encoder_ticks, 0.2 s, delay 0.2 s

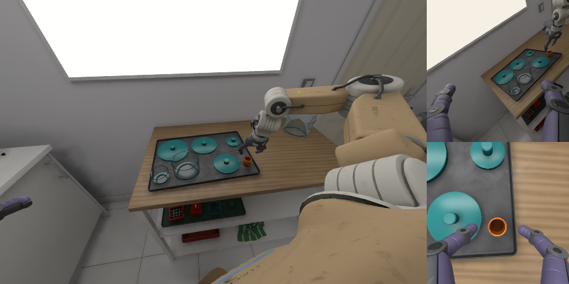R joints 123 75 -131 117 -71 -18 -109, 367 -501 994, 32 -20 -93, -54 -84 0, 60, tips 0 -39 146, 0 38 146. L joints 74 55 -25 142 -66 -3 -170, 379 124 1303, 55 -78 -30, -82 -44 -38, 126, tips 0 75 146, 0 -74 147. Torso joints 576. Base. Head -38 39. Camera 84 -54 1457, 61 -49 -63, -62 -78 0
3444,2902,557,3381,1244,1840,811,60,0,-39,146,0,38,146,2895,2675,1758,3660,1293,2016,109,126,0,75,146,0,-74,147,576,0,0,2048,1611,2487

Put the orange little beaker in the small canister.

3417,2897,552,3376,1271,1824,809,56,0,-35,146,0,34,147,2895,2675,1758,3660,1292,2016,109,126,0,75,146,0,-74,147,576,0,0,2048,1611,2487
